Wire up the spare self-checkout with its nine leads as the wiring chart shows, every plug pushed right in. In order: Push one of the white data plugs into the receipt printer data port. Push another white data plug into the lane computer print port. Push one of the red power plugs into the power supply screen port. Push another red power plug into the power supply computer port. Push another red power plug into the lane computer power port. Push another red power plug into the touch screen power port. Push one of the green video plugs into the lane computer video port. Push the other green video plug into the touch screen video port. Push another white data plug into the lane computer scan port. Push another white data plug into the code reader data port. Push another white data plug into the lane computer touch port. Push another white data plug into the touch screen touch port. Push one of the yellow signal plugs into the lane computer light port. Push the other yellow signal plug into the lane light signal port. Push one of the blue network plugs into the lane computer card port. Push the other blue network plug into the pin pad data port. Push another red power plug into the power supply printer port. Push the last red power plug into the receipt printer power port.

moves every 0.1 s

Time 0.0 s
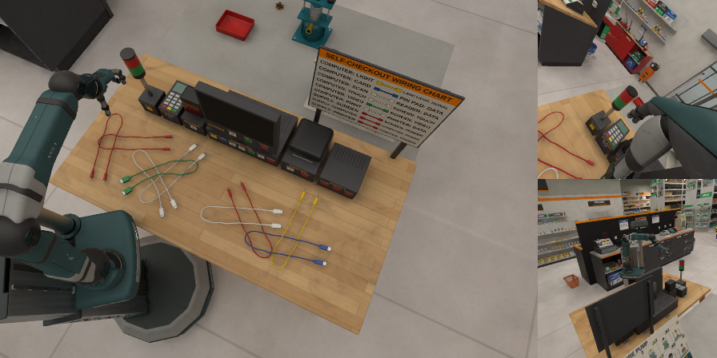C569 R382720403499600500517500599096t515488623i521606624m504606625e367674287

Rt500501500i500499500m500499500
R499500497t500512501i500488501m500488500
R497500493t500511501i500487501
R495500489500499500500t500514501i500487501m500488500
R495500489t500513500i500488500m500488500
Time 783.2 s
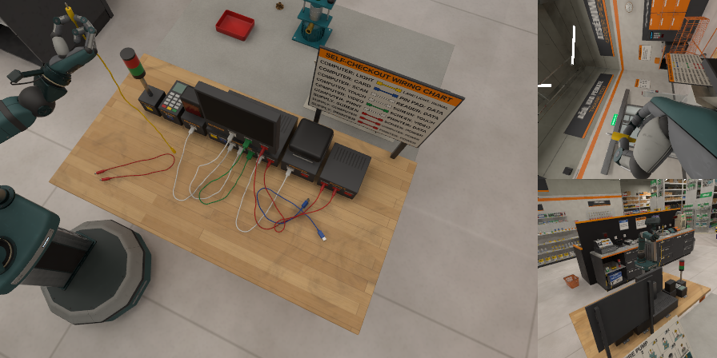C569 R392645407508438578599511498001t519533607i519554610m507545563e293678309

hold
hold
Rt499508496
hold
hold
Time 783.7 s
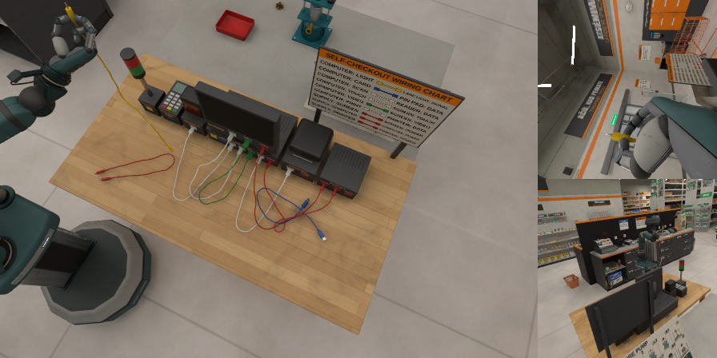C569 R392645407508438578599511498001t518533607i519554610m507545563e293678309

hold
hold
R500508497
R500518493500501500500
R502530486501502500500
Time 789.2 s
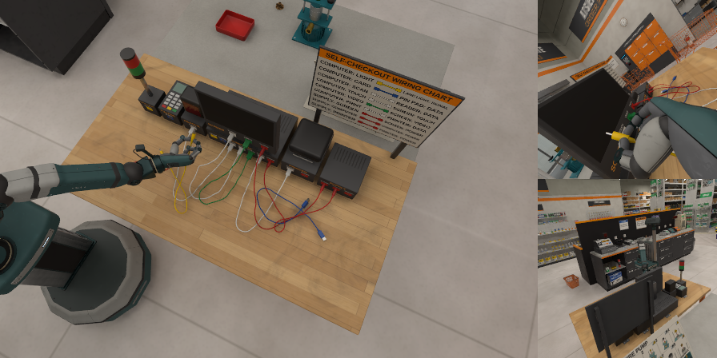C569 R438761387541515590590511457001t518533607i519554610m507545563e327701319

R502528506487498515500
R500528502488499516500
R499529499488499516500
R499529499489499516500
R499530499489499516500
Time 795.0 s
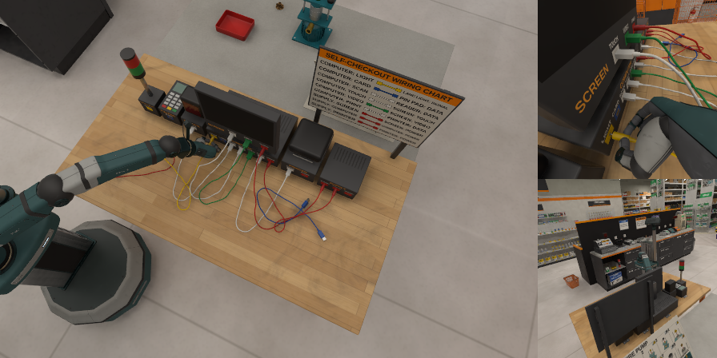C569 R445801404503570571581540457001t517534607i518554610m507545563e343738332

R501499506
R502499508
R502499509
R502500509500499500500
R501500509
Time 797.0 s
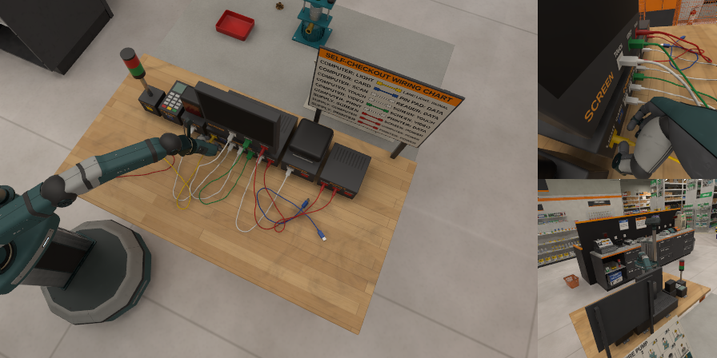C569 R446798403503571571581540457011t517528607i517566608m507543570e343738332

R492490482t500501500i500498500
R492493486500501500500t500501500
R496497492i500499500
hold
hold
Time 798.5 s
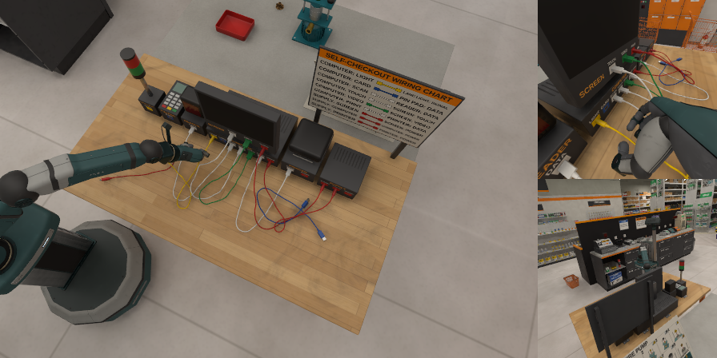C569 R432789391497580560591527469012t517528606i518566608m507543574e334711325

R480499500490483494500
R480500500490483495500
R481500500490484495500
R481501500490484495500
R481502500490483494500
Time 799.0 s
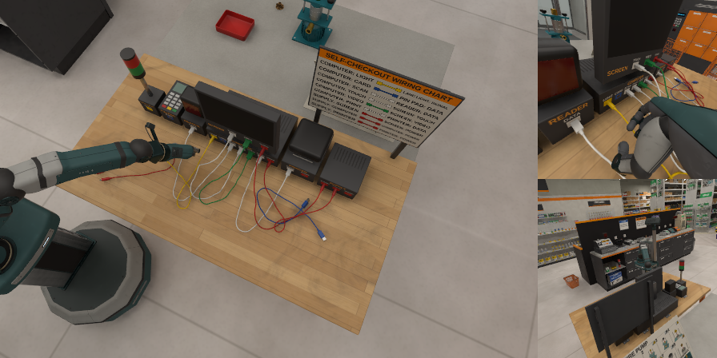C569 R422789390490590543599514494012t517528606i518566608m507543574e329705324

R481503501491483494500
R481506501491484494500
R481507501491484495500
R481508500490483495500
R481509500490483494500
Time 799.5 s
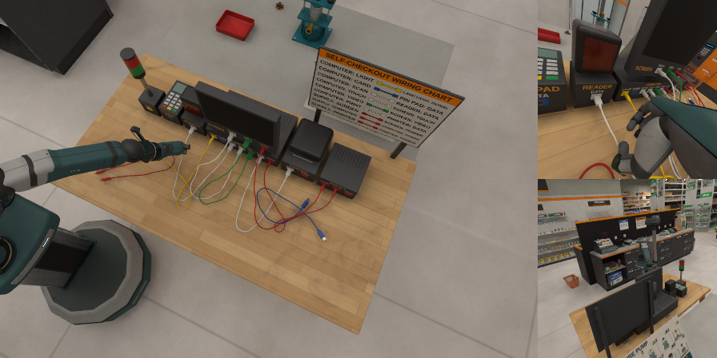C569 R413793389490597524597505523012t517528606i518566608m507543574e325701324

R481510500491483494500
R481510501491483494500
R481510501491483494500
R481509500491484494500
R482508500492484494500
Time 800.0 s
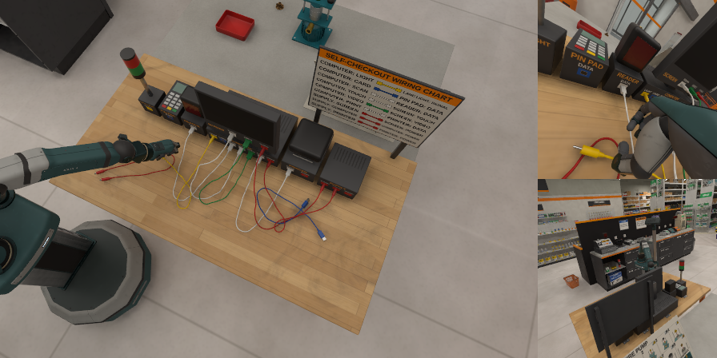C569 R403798389497600506586500551012t517528606i518566608m507543574e321698325

R483508500492485495500
R487507501494488496500
R491505500496492497500
R495502500
hold
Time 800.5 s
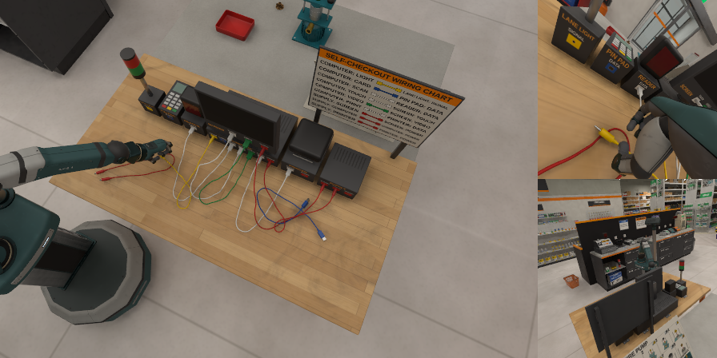C569 R398801388504600496576500565012t517528606i518566608m507543574e319697325

hold
hold
R498503502499497499500
R495506503498494498500
R493510504497493497500
R492512504497492497500
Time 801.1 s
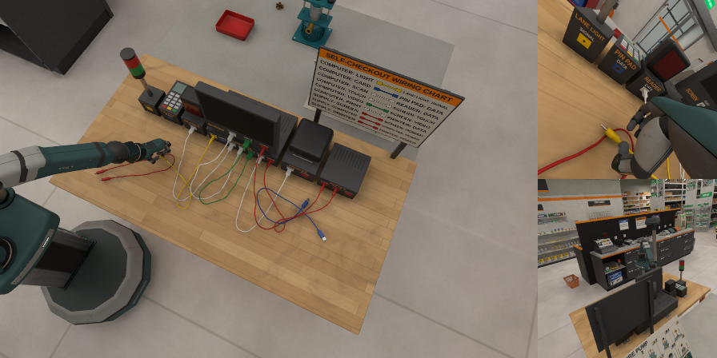C569 R396803389506600494571500570012t517528606i518566608m507543574e319698326

R494514503498494498500
R497515501499497499500
R499515500
R500513500
R499508500
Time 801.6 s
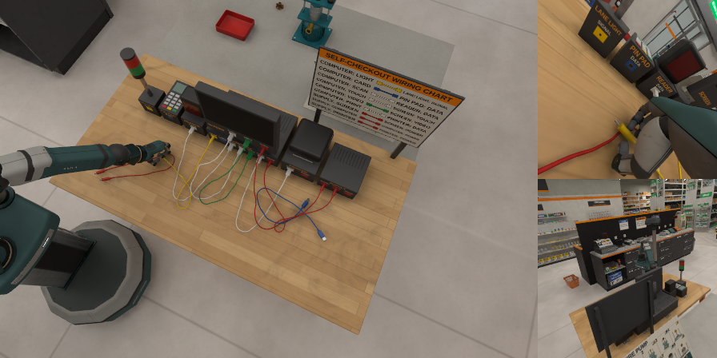C569 R395809390510599492567499574012t517528606i518565607m507543574e321700328

hold
R499506499499500501500i499502502
hold
Ri499502503
Ri499503503
Rt501505500i500498503
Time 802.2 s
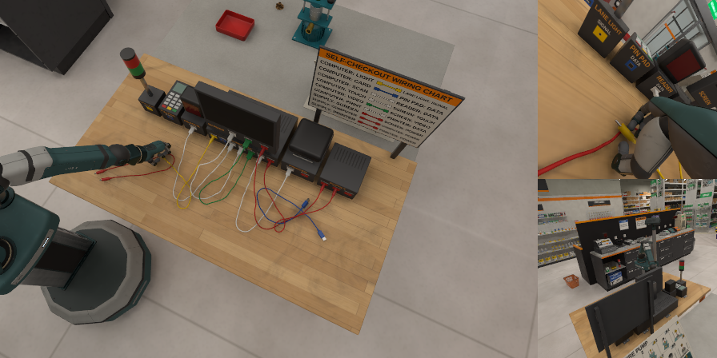C569 R395810390510599493568499574012t517528606i518565606m507543574e321700328

Ri500497502
hold
Rt500503500i500502501
R498506498
hold
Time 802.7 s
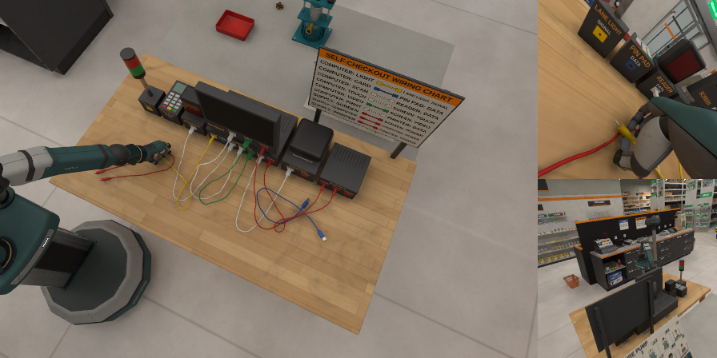C569 R395810390510599493568499574005t518533607i518564606m507543574e321701328

Rt500502500
hold
Rt500502500
Rt500502500
hold
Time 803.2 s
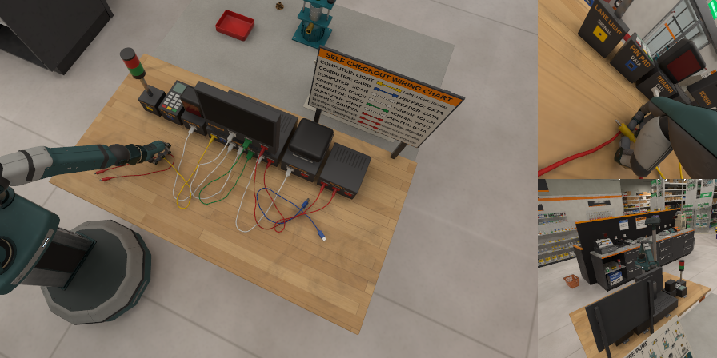C569 R395810390510599493568499574003t518535607i518565606m507543574e321701328

Rt500498500i500502502
Rt500499499i500500502
Rt500501499i500498502
Rt500502500
Rt500502500i500497502
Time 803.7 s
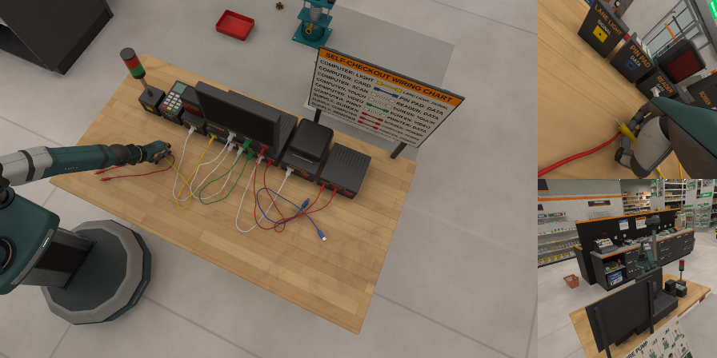C569 R395810390510599493568499574002t518536606i518564606m507543574e321701328

Ri500503502
hold
hold
Rt500498500i500500502
Rt500501498i500496500m500500498
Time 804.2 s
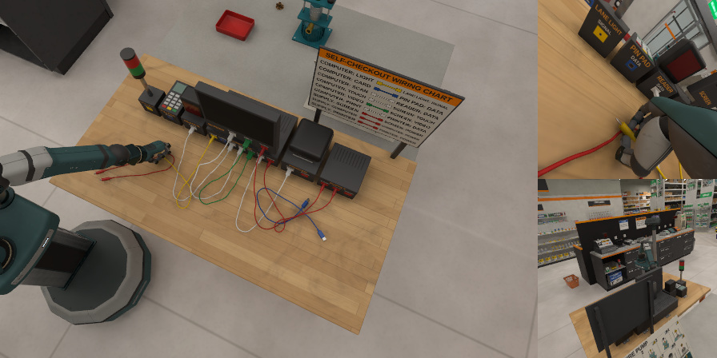C569 R395810390510599493568499574002t518537606i518564605m507543574e321701328

Rt500501500i500497502m499500500
Ri499502502
Rt500497501
Rt500500499i500499501
Rt500503497i500496500m500500497
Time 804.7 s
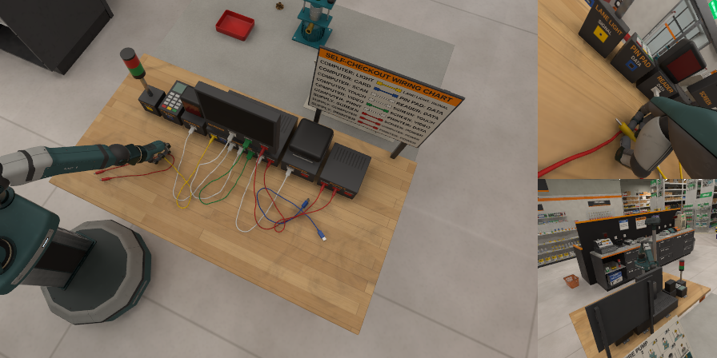C569 R395810390510599492568499574002t518536606i518563605m506543574e321701329

Rt501507496i501494499
Rt500501501i499503502m500500501
Rt500499501i500501502
Rt500501499i500498501m500500499
Rt501505497i501495500
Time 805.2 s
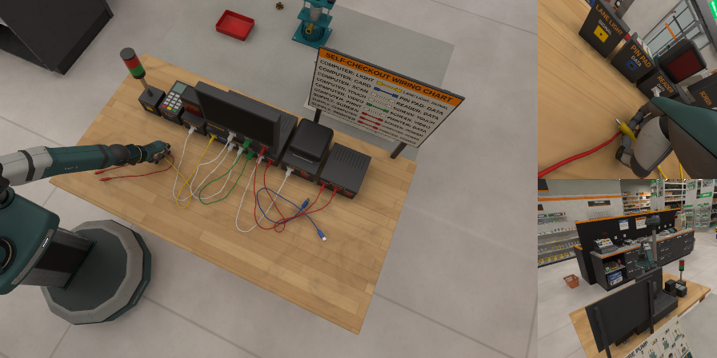C569 R395810390509599492567499574000t518538605i518562605m506543573e321701329

hold
Ri501495500m500500497
Rm500500497
hold
Rt500505498m501500497
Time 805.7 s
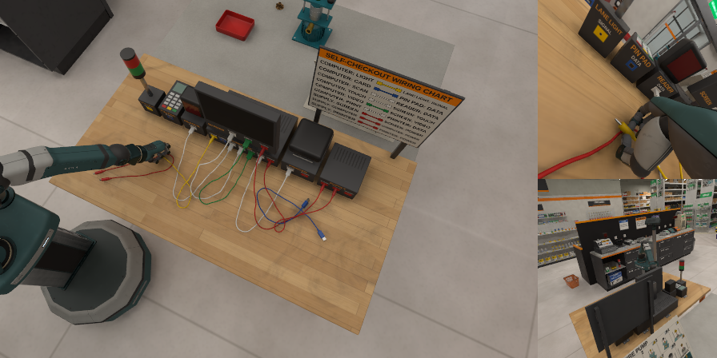C569 R395810390509599492568499574000t518539604i519561605m506543568e321701329

Rm501500497
R499504498501502502500
R499504498502505503500m500500497
R500503498504509505500
R500502498506513507500
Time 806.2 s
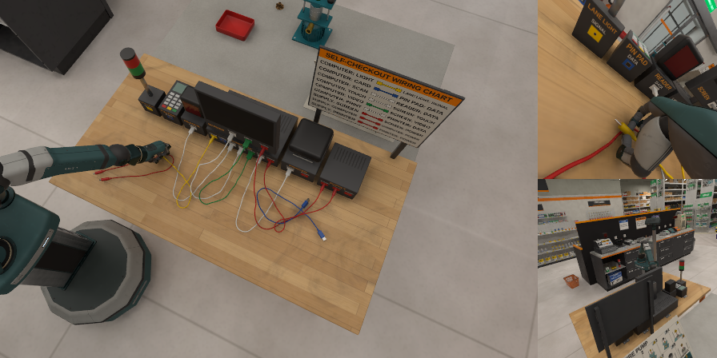C569 R395810390506600495572499569000t518539605i519561605m507543564e321701328

R501502499508515507500m500501499
R501502498509516507500
R500502498509516507500
R500502498509516507500
R500502498510515506500
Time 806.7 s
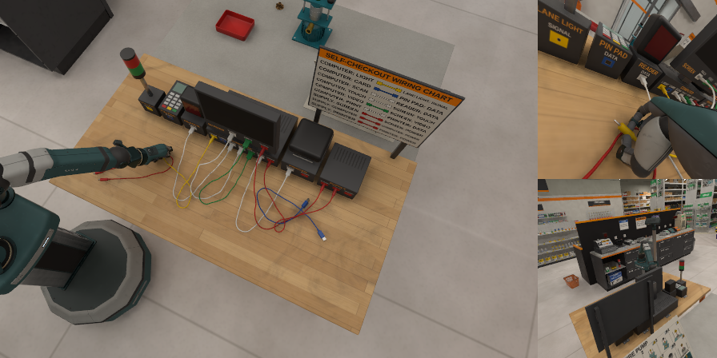C569 R394810391494599511588500547000t518539605i519561605m507544563e321700328

R500502498511515505500
R500502499512515505500
R500502499512515504500
R500502499512515504500
R500502499513514504500
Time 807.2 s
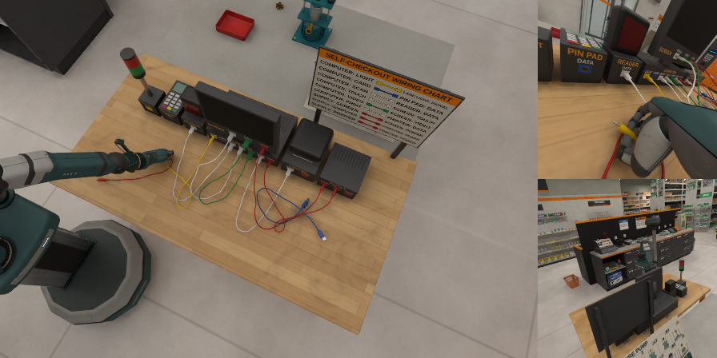C569 R394810391493594533597499523000t517539605i519560605m507544563e321700327

R499502499514514503500
R499502499515514502500
R499502499515513501500
R500502499515512501500t501506497i500495498m500501500
R500502499516511500500
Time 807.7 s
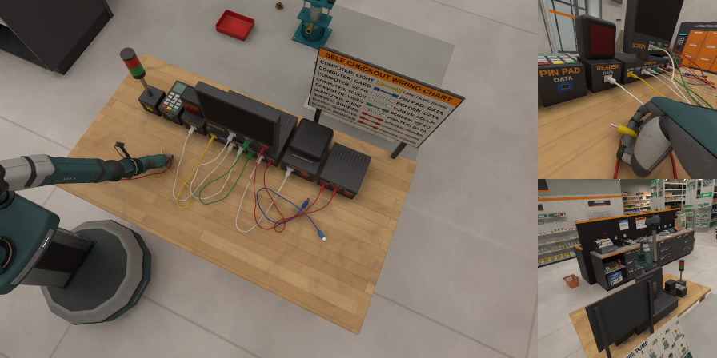C569 R395810392500583556600500500000t517539605i519560606m507544563e321700327

R499502499517511500500
R499502499517510499500
R499502499515508499500
R500502499512506499500
R500502499509504499500
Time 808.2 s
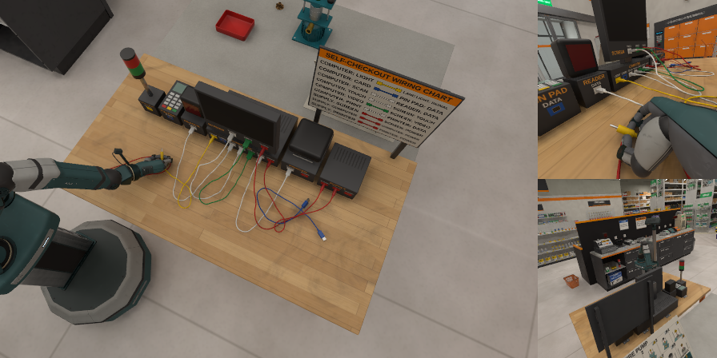C569 R395809393511565575599500485000t517539605i518560606m507545563e323702328

hold
R499502500
hold
hold
Ri501495499
Rt501503499i500496499m500500502
